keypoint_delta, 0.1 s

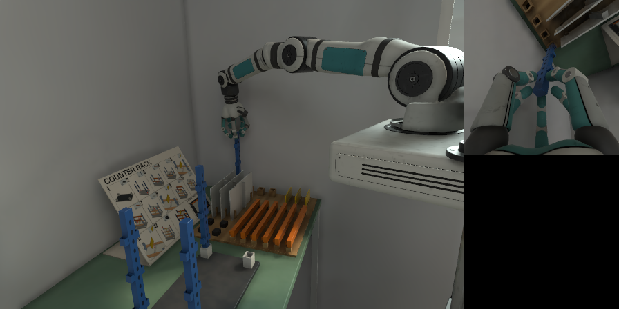R 6 261 1294, 9 97 20, -91 0 41, 35, tips 0 -26 146, 24 -8 147, 15 21 146, -15 21 146, -24 -8 147. Base. Camera 1368, -1 26 96, 100 5 0

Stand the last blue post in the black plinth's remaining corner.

R500502499504500499496500503t500500500i501500500m500501499r500499500l500500500
